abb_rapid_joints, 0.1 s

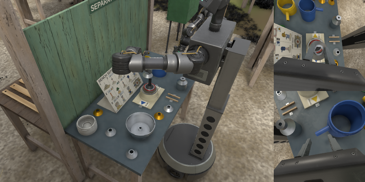R joints 77 67 -123 125 -25 -10 -129, 342 -278 132, 10 51 -85, 98 -20 0, 56. L joints 97 42 -112 124 -40 8 -112, 405 121 280, -13 -56 -82, -98 22 0, 31. Torso joints 838. Base. Camera -134 1179 1194, 37 -62 -69, -86 -52 0
T_ROB_R: MoveAbsJ [76.9,67.3,-123.3,124.9,-25.1,-10.4,-128.8], vmax, fine, tool0;
T_ROB_R: g_MoveTo 56.4;
T_ROB_L: MoveAbsJ [97.2,42.2,-112.5,124.1,-40.1,8.5,-111.8], vmax, fine, tool0;
T_ROB_L: g_MoveTo 31.4;
Set_torso [838.0];
Set_base [0.0,0.0,0.0];

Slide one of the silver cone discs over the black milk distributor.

T_ROB_R: MoveAbsJ [76.4,73.7,-124.3,118.4,-25.1,0.5,-139.9], vmax, fine, tool0;
T_ROB_L: MoveAbsJ [96.4,37.3,-113.0,123.9,-38.2,5.5,-109.0], vmax, fine, tool0;
T_ROB_L: g_MoveTo 0.0;
